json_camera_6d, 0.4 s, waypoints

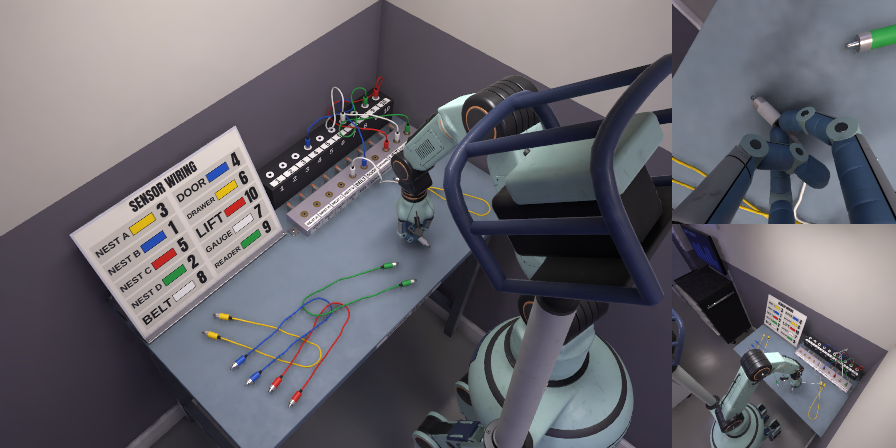R 202 28 1486, 13 65 75, -86 -29 41, 14, tips 0 29 103, 8 -1 142, -8 0 142. Base. Camera 1240, 0 -60 -80
{"arm": {"position": [0.202, 0.028, 1.486], "rotation": [-0.487, 0.697, -0.527, -0.864, -0.295, 0.409], "gripper": 0.014, "thumb": [0.000, 0.029, 0.103], "index": [0.008, -0.001, 0.142], "middle": [-0.008, 0.000, 0.142]}, "base": [0.000, 0.000, 0.000]}

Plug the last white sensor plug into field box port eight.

{"arm": {"position": [0.202, 0.024, 1.481], "rotation": [-0.487, 0.697, -0.527, -0.864, -0.295, 0.409], "gripper": 0.016, "thumb": [0.000, 0.028, 0.101], "index": [-0.011, -0.002, 0.131], "middle": [0.010, -0.002, 0.131]}, "base": [0.000, 0.000, 0.000]}
